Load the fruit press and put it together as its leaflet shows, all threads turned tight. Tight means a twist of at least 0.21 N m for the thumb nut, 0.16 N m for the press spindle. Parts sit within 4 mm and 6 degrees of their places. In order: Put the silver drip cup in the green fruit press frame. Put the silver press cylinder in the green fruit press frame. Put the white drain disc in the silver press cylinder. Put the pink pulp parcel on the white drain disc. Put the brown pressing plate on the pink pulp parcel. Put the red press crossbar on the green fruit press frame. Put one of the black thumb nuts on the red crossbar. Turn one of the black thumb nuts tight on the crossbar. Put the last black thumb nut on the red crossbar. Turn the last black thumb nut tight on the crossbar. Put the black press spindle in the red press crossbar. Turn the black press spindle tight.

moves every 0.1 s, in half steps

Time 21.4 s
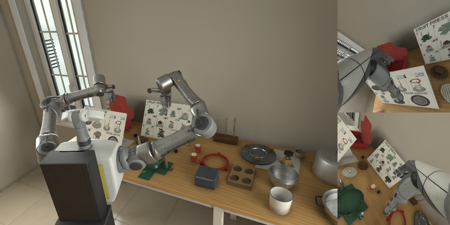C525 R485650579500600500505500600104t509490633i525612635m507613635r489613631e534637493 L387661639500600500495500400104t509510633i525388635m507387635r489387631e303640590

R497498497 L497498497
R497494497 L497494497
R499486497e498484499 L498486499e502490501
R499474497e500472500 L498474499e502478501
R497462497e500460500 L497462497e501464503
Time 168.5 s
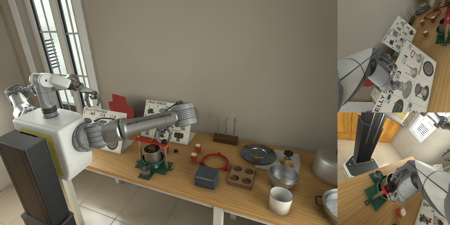C525 R481694560499600502401499485037t514524634i526577635m506577635r489543571e510616484 L350664647500600500409500458042t514478634i525420635m507420635r489457571e248620597

R499498497497376497500
R499498497497378497500e472500610
R498498499497378497500
R498498499498378495500
R499498497498376495500e470476566
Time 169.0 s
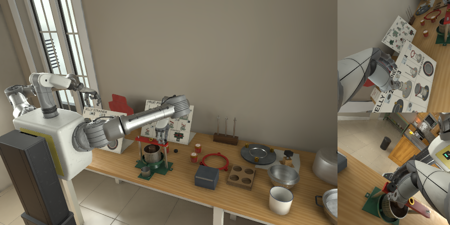C525 R481694560498600501467501406037t514524634i526577635m506577635r489543571e504616506 L350664647500600500409500458042t514478634i525420635m507420635r489457571e248620597

R501496498500376496500
R501496498500378496500
R501498498500378496500
R503498499500376496500e488462508
R503498499502376496500
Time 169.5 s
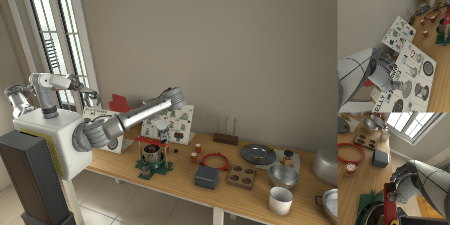C525 R481694560498600500568501427037t514524634i526577635m506577635r489543571e500608512 L350664647500600500409500458042t514478634i525420635m507420635r489457571e248620597

R503496499502378496500
R503496497502378496500
R503496499503378497500e513464438
R501498498503376499500
R501496498503376499500
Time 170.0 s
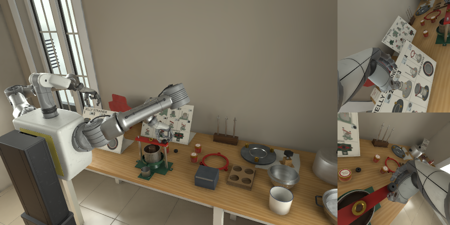C525 R481695560499600499596501526037t514524634i526577635m506577635r489543571e503599499 L350664647500600500409500458042t514478634i525420635m507420635r489457571e248620597

R501498498503376499500
R502498496504378502500t500501500i500499500m500498500e515492375
R500500496504384502500t501504500i500495500m500495500
R499498497504396502500m500495500
R501498498504432502500t501504500i499495500m500495500
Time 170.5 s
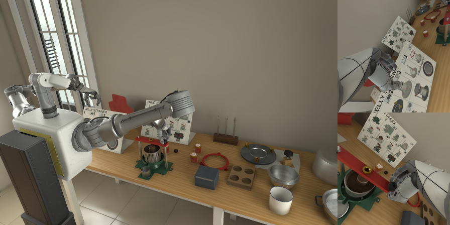C525 R481695559501600498538502593030t515527634i526573635m506573636r489543571e506597472 L350664647500600500409500458042t514478634i525420635m507420635r489457571e248620597

R502496501505472502500t500503500i499495500m500495500
Rt500503500i500495500m500495500
Rt500503500i500498500m500494500
R499498497502504501500t500507498i500497499m500496498
R497498497500536500500t502524492i498489496m500489494r500501497
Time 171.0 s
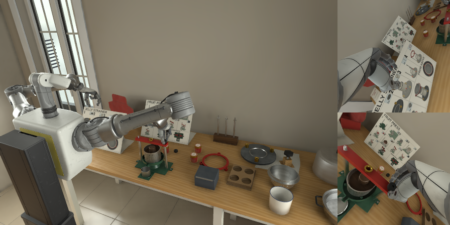C525 R482695560500600500529500596023t515530634i526569635m507568636r489543571e506598468 L350664647500600500409500458042t514478634i525420635m507420635r489457571e248620597

R497498497500574500500t503531488i498485494m500486492r500500497e499500561
R498498499500604500500t503531488i497484494m499485492r500500497
R497496501501618498500t503533486i497482493m499483492r500500497
R497496501499624497500t504538483i496480492m499481491r500500497e484510638
R500496500499624497500t505539482i497479492r500500497
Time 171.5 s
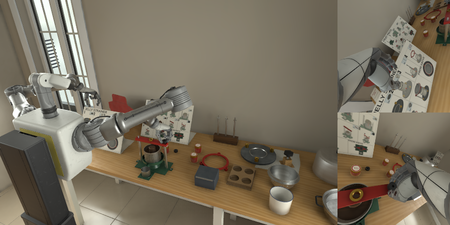C525 R481695559499600501595501532020t515532633i525568635m507568635r489544566e505599490 L350664647500600500409500458042t514478634i525420635m507420635r489457571e249620597

R500496500498624499500t505539482m499481491r500501497
R500496500498624499500t505540481r500501497e472526599
R500496500496624498500t505540481i496481493r500501497
R500496500496622498500t505540481r500501497
R500496500498622499500t505540481i496480492
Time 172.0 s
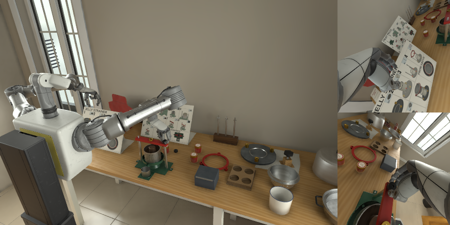C525 R481695560500600500573500431020t516532633i526569635m507568635r489545561e500606511 L350664648500600500409500458042t514478634i525420635m507420635r489457571e248620597

R501498498500624500500t505539482r500501499
R501498498500624500500t504539482r500501499e504534506
R501496498500624500500t504539482
R501496498500624500500t505539482
R502498496500624500500t504539482
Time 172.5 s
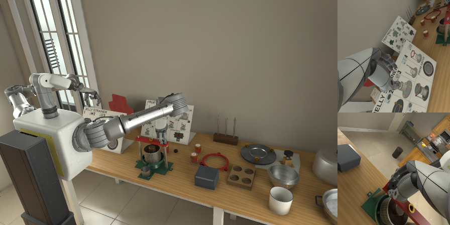C525 R481695560500600500483500401020t516532633i527568635m507568635r489546560e502615511 L350664647500600500409500458042t514478634i525420635m507420635r489457571e248620597

R502498496502624501500t505539482
R500496496502624501500t505539482e526514433
R500496496502624501500t505539482
R500498496502624501500t505539482
R500498496502624501500t505539481
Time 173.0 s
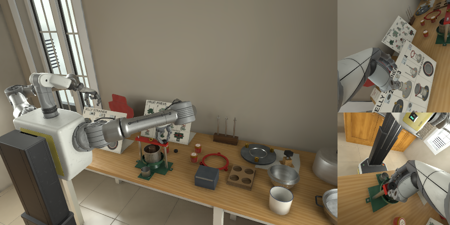C525 R481695560501600499402501479020t516532633i527568635m507568635r489546560e509618492 L350664647500600500409500458042t514478634i525420635m507420635r489457571e248620597

R500496496503620503500t505539481
R499496497503582503500t505540481
R499496497501538503500t505540481m498480490
R498496504502512501500t505539482i496483493m498477489
Rt505539482
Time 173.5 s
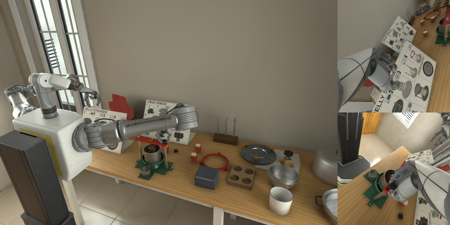C525 R481695559500600499403500525019t516532633i527565634m505570635r489546560e510616477 L350664647500600500409500458042t514478634i525420635m507420635r489457571e249620597

Rt505539481
R501496503502506501500t505539481e499494502
R499496502501544498500t505539481
R498496504501582498500t505538482
R498496504503572499500t504538482
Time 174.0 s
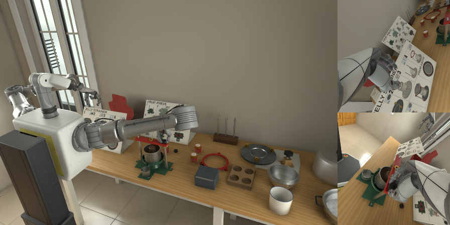C525 R481695559500600499414501550019t516532633i527566634m505569635r489546560e510614471 L350664647500600500409500458042t514478634i525420635m507420635r489457571e249620597

R499496502502536501500t504539482
Rt504539482
Rt504539482i496485494
R502496505503504499500t504539482
R502496505503524499500t504539482
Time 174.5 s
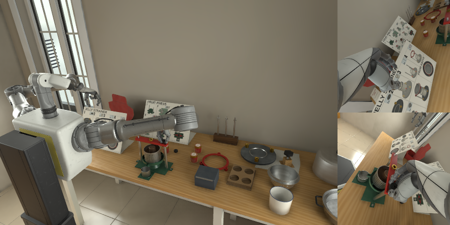C525 R481695559500600500423500564018t516532633i527564634m505570635r489546560e510613467 L350664647500600500409500458042t514478634i525420635m507420635r489457571e249620597

R504496506501550498500t504539482
R505496504500560500500t504539482i496486494
R506496505503556499500t504539481m501476488
R507496508503538499500t504541481i496485494m501472487
Rt504540481i497487495m499471486
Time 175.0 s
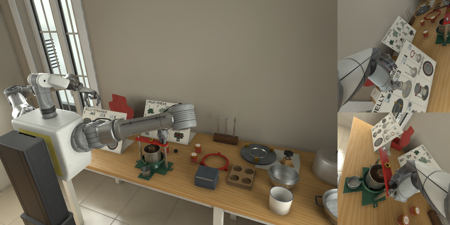C525 R480695559499600500453500588015t516534633i525559633m506571636r489546560e509608462 L349664647500600500409500458042t514478634i525420635m507420635r489457571e249620597

R512494508t505540481i497485494m497474489
Rt505541481
Rt504533487i497489495m499478491
Rt501513496i498496498m496490497
Rt500499500i499500500m497499500
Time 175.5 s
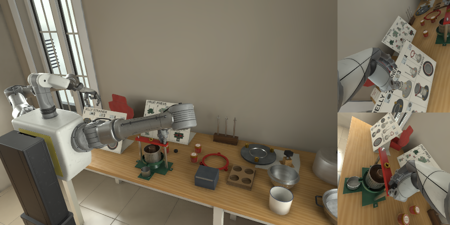C525 R480695559499600500454500589017t516533634i525560634m507572637r489546560e508608462 L350664647500600500409500458042t514478634i525420635m507420635r489457571e249620597

Ri500501500m499500500
Rt500500499m499500499
Rt500500499i499501499m499500499
Rt500499499i499502499m499502499
Rt499495500i500510500m499506499r500499503
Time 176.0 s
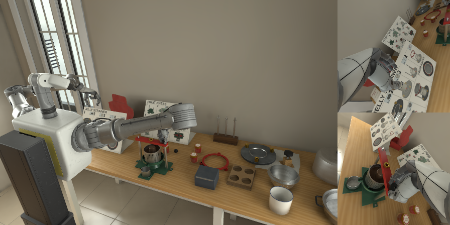C525 R480695559499600500454500589023t515530633i527564634m506574636r489546560e508608462 L350664647500600500409500458042t514478634i525420635m507420635r489457571e249620597

Rt499492501i501515501m500508499r500498506
Rt499493501i499515501m501504500r500498508
R499496497t499497501i498509501m501500500r500498507
R496478494t500500501i499502501m501497500r500499505
R497458497t500499500i500500501m500501500
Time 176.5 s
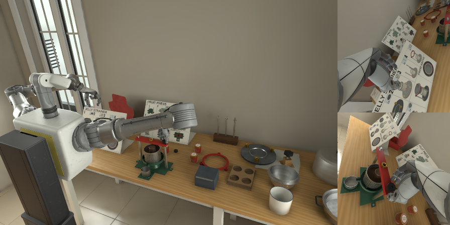C525 R482694560500600500455500589040t514523634i525580635m507578635r489543569e508607462 L350664647500600500409500458042t514478634i525420635m507420635r489457571e248620597

R500444504500486500500t500498500i500501500m500503500r500500502
R505444518500470500500i500502500
R511470529500450500500
R514498537500434500500t500499500e510526579
R514516542500424500500
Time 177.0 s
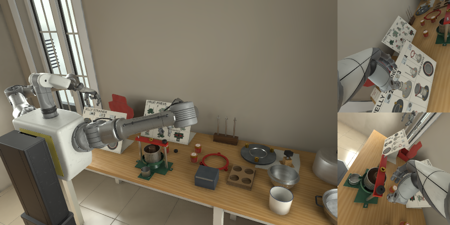C525 R483684565500600500428500570044t514521634i526581635m507581635r489543571e509608468 L350664647500600500409500458042t514478634i525420635m507420635r489457571e249620597

R514522542500424500500
R512526536500424500500
R511528534499424497500
R510532531499424497500
R510534531499424497500
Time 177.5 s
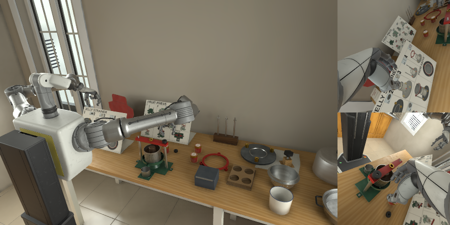C525 R487692575499600501400499502045t514520634i526581635m507581635r489543571e508618494 L350664647500600500409500458042t514478634i525420635m507420635r489457571e248620597

R510536531499424497500
R511538529499424497500
R509538528499422497500
R510538526500422496500
R510538526500424496500
